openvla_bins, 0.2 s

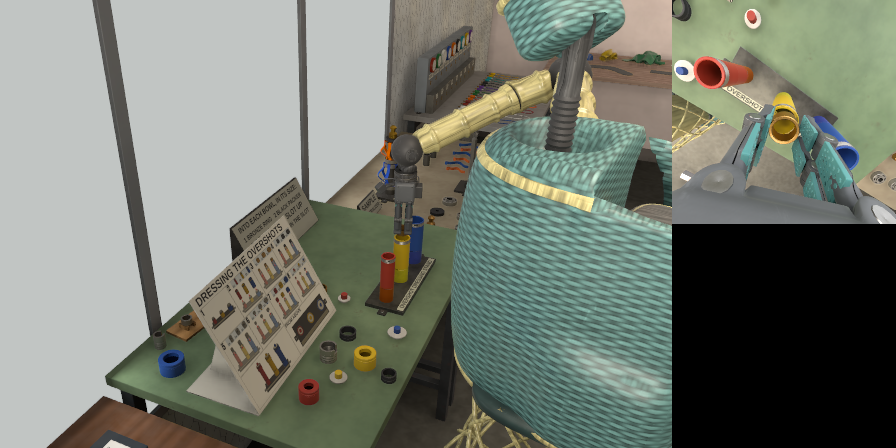R 194 3 1825, 0 88 48, 11 -47 87, 35. Base. Camera 1064, 0 -88 -47

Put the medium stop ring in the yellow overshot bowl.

128 131 129 128 128 128 67 128 128 128
